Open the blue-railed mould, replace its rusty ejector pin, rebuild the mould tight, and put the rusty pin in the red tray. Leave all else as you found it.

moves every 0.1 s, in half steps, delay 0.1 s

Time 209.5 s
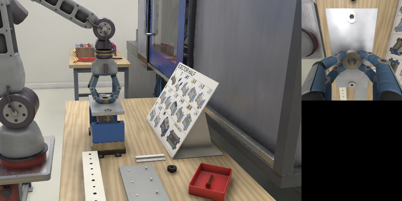C516 R460583538500600500597500523029t519478646i518523646m482522646r482479646e375482522

R500502500i502449467m502451467r502548468
R500502500i502449467m502451467r502548468
R500504500i502449467m502451467r502548468
R498504499i502449467m502451467r502548468
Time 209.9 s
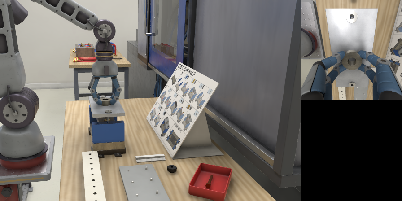C516 R460585538500600500597500524029t519478646i518523646m482522646r482479646e376482522

R500504500i502449467m502451467r502548468
R500502500i502449467m502451467r502548468
Ri502449467m502451467r502548468
Ri502449467m502451467r502548468
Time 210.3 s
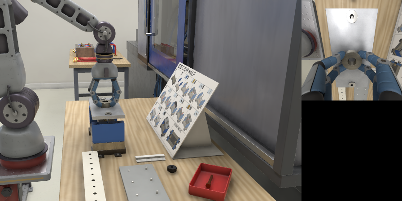C516 R460586538500600500597500524029t519478646i518523646m482522646r482479646e377481523

Ri502449467m502451467r502548468
Ri502449467m502451467r502548468
R500496500i502449467m502451467r502548468
R500500500i502449467m502451467r502548468
R500506500500502500500i502449467m502451467r502548468
R500510500i502449467m502451467r502548468
R499510502i502449467m502451467r502548468
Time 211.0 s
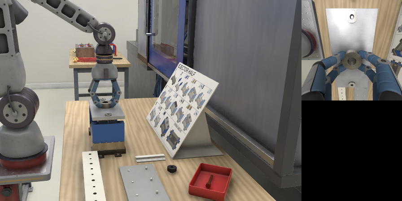C516 R460587538500600500597500523029t519478646i518523646m482522646r482479646e377481523

R499508502i502449467m502451467r502548468
R500506500i502449467m502451467r502548468
R500504500i502449467m502451467r502548468
R500502500i502449467m502451467r502548468
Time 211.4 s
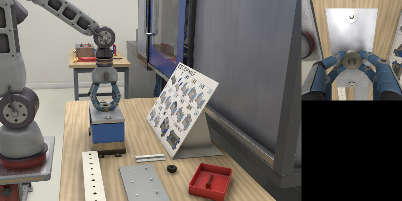C516 R460590538500600500597500523029t519478646i518523646m482522646r482479646e379481523

Ri502449467m502451467r502548468
Ri502449467m502451467r502548468
Ri502449467m502451467r502548468
Ri502449467m502451467r502548468
Ri502449467m502451467r502548468
R500504500t499519493i501470488m501471488r501528488
Rt500499500i500499500m500499500r500501500
Ri500500501m500500501r500500501
Ri500501500m500501500r500501500
Rt500500499r500501500
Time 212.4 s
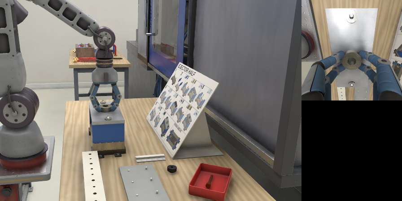C516 R460591538500600500597500523033t519476646i518525647m482524647r482476647e379481523

Ri500500499m500500499r500500499
Rt500496500i500504499m500504499r500496499
Rt500490501i500508500m500510500r500490500
R500496500t499489501i500510500m500511500r500489500
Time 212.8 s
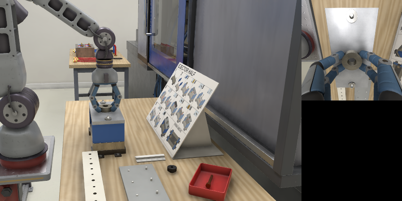C516 R460591538500600500597500523038t519474645i518528646m482526646r482474646e379481523

R500486500t499494500i500507500m500507500r500492500
R499472504t500499500i500503500m500502500r500497500
R495460512i500499500
R492450525i500499500
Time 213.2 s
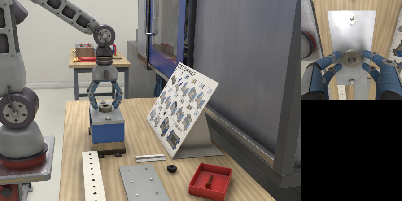C516 R460587539500600500597500523054t518466646i518535646m482534646r482465646e378481523

R490442539
R491452537
R494474522
hold
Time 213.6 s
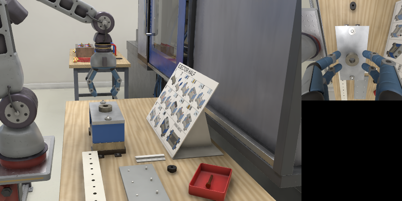C516 R459577545500600500597500523052t519466646i518534646m482534646r482466646e373482521

hold
hold
R495504533500472500500t500503500i500497500m500497500r500503500
R488508566500444500500t500506500i500493500m500493500r500507500
R484510592500422500500t500509500i500490500m500490500r500510500
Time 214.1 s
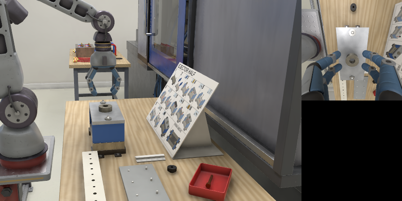C516 R458577547500600500596500528051t519467646i518534646m482534646r482466646e373482520

R483510596502416501500t500510500i500489500m500489500r500511500
R482512601502412501500t500509498i500487497m500487497r500513497
R480512602502412501500t500499500i500500501m500500501r500500501
R480518602502412501500t500500501i500500501m500500501r500500501
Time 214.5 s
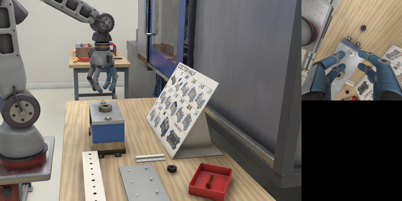C516 R455580566500600499566501575028t519478646i518522646m482522646r482478646e380481520

R482528593502412501500t500506499i500491498m500491498r500509498
R487554573503412500500t500521493i500471488m500472488r500528488
R492580549503412500500t500500501i500500501m500501500r500500501
R495598530502412501500t500494502i500509503r500491503
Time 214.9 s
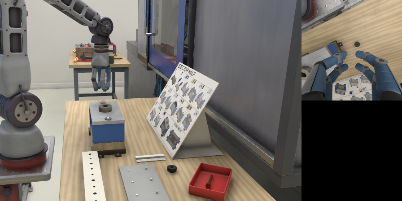C516 R451586585500600499510501600011t519485644i518512643m482511643r482488643e389481527

R497600521500414500500
R497594516501424498500
R498582511503438500500
R498552506502462501500
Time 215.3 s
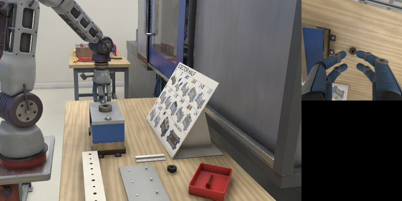C516 R450605590500600499453500588024t519479646i518520646m482520646r482480646e399482537

hold
hold
hold
hold
